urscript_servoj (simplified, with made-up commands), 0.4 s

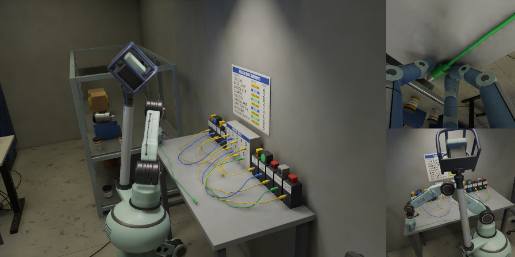R joints -66 38 78 -8 46 -117, 236 600 14, 3 26 -97, -99 -10 -6, 16, tips 0 -32 147, 5 3 145, -8 5 147. Torso joints 149. Base. Camera -453 -1409 937, 41 84 -37, 88 -46 -7
servoj([-1.1538, 0.6557, 1.3544, -0.1411, 0.8038, -2.0364])
rq_move(226)
set_thumb([0.000, -0.032, 0.147])
set_index([0.005, 0.003, 0.145])
set_middle([-0.008, 0.005, 0.147])
set_torso([0.149])
set_base([0.000, 0.000, 0.0000])

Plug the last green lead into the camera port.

servoj([-1.1521, 0.6687, 1.3502, -0.1424, 0.8027, -2.0365])
rq_move(255)
set_thumb([0.000, -0.024, 0.147])
set_index([0.004, 0.002, 0.147])
set_middle([-0.004, 0.002, 0.147])
set_base([0.000, 0.000, 0.0002])
